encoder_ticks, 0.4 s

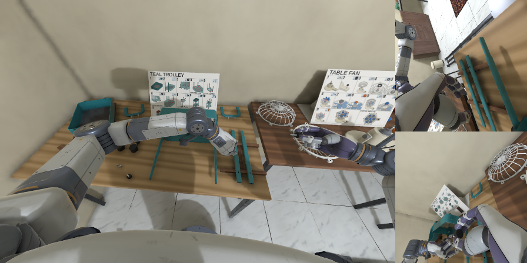R joints -13 47 29 110 117 -66 46, 441 -322 269, 0 100 0, 94 0 -34, 14, tips 15 32 124, 24 61 125, 6 61 125, -10 43 56, -22 42 51. L joints 66 24 -79 108 -108 54 99, 476 -95 142, 63 -38 -67, 72 62 32, 34, tips 15 -22 124, 24 -71 126, 6 -71 125, -10 -40 66, -21 -39 60. Torso joints 631. Base. Head 5 49. Camera 127 7 619, 65 5 -76, 8 -100 0
1899,2580,2377,3296,3382,1292,2571,14,15,32,124,24,61,125,6,61,125,-10,43,56,-22,42,51,2795,2320,1151,3277,818,2667,3169,34,15,-22,124,24,-71,126,6,-71,125,-10,-40,66,-21,-39,60,631,0,0,2048,2101,2608

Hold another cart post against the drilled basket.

1899,2580,2378,3296,3383,1292,2572,0,16,44,121,23,55,123,6,56,123,-10,42,56,-21,41,52,2794,2240,1162,3187,825,2702,3341,34,15,-23,124,24,-72,126,6,-71,125,-10,-40,66,-21,-39,60,630,0,0,2048,2102,2608
